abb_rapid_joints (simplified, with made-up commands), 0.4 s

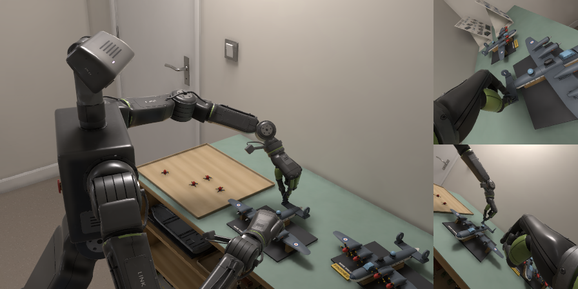R joints 3 51 -19 126 65 -25 -14, 440 -135 159, 45 47 -76, 55 53 65, 0, tips 21 44 80, 18 48 124, 6 44 74, -10 40 66, -22 38 59. L joints 82 28 -101 54 127 -45 -55, 630 133 83, 2 -6 -100, -46 89 -6, 0, tips 15 -40 124, 17 -54 126, 6 -45 62, -10 -43 55, -22 -42 50. Torso joints 459. Base. Camera -28 -1123 969, 28 85 -45, 95 -31 1
T_ROB_R: MoveAbsJ [2.8,51.0,-18.6,125.6,64.7,-25.0,-13.9], v10, fine, tool0;
T_ROB_R: g_MoveTo 0.0;
T_ROB_R: Set_thumb [20.8,44.2,80.4];
T_ROB_R: Set_index [17.7,47.5,124.5];
T_ROB_R: Set_middle [5.9,43.8,74.3];
T_ROB_R: Set_ring [-9.7,40.0,66.4];
T_ROB_R: Set_little [-22.4,38.4,59.3];
T_ROB_L: MoveAbsJ [82.1,27.8,-101.4,53.6,127.4,-44.6,-55.1], v10, fine, tool0;
T_ROB_L: g_MoveTo 0.0;
T_ROB_L: Set_thumb [15.1,-39.7,124.1];
T_ROB_L: Set_index [16.5,-53.6,125.6];
T_ROB_L: Set_middle [6.5,-45.0,62.4];
T_ROB_L: Set_ring [-9.9,-43.4,55.5];
T_ROB_L: Set_little [-21.9,-41.6,50.4];
Set_torso [459.2];
Set_base [0.0,0.0,0.0];

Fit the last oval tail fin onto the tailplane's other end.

T_ROB_R: Set_thumb [20.7,44.3,80.5];
T_ROB_R: Set_index [17.1,47.4,124.6];
T_ROB_R: Set_middle [6.1,43.9,75.1];
T_ROB_R: Set_ring [-9.7,40.0,66.3];
T_ROB_R: Set_little [-22.4,38.4,59.2];
T_ROB_L: MoveAbsJ [81.4,27.5,-101.2,53.1,127.3,-44.4,-55.5], v20, fine, tool0;
T_ROB_L: Set_thumb [16.0,-51.3,119.6];
T_ROB_L: Set_index [18.2,-41.8,120.8];
T_ROB_L: Set_middle [6.5,-45.0,62.3];
T_ROB_L: Set_ring [-10.1,-43.7,55.3];
T_ROB_L: Set_little [-21.5,-41.6,50.3];
Set_base [0.0,-0.1,0.0];
